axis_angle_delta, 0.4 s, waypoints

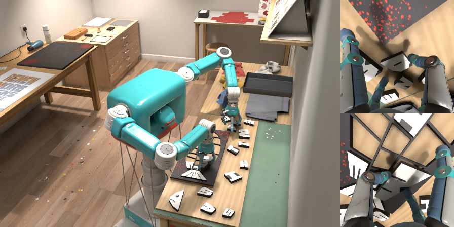R 381 2 70, -1 -1 -100, 99 15 -1, 36, tips 0 -24 123, 86 0 116, 0 25 123, -86 0 116. L 318 390 63, 1 0 -100, -86 -51 -1, 57, tips 0 35 124, 92 0 112, 0 -35 123, -92 0 113. Base. Camera 1082 -1125 1212, -54 65 -54, 79 61 -4

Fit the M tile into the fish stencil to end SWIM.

right position: 0.1 0.0 0.0; rotation: 0.06 0.16 0.98 0.7; gripper: 2.2; thumb: 0.0 0.4 -0.1; index: 0.0 0.0 0.0; middle: 0.0 -0.5 -0.2; ring: 0.0 0.0 0.0
left position: -0.1 0.3 -0.2; rotation: 0.39 0.87 0.30 0.2; gripper: 5.7; thumb: 0.0 0.0 0.0; index: 0.4 0.0 -0.4; middle: 0.0 0.0 0.0; ring: -0.4 0.0 -0.4
base: 0.0 0.0 0.0
